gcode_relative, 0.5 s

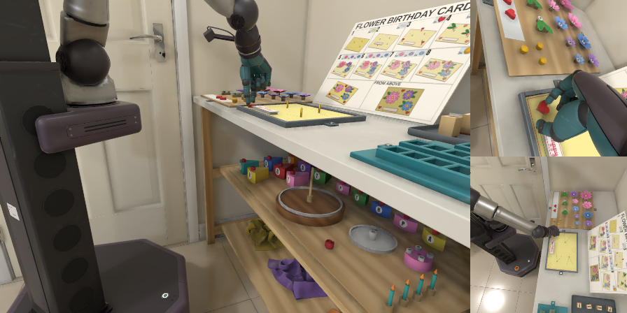R 361 -313 815, 0 0 -100, 98 17 0, 17, tips 15 24 125, 15 70 126, 6 43 73, -10 40 66, -22 40 59. Base. Camera -350 -697 901, 81 50 -31, 52 -85 0

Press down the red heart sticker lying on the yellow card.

G91 G1 X-4.1 Y-0.4 Z-6.9 A0.0 B0.0 C0.0 S17.1
M100 (little) 1.0 -0.2 0.5
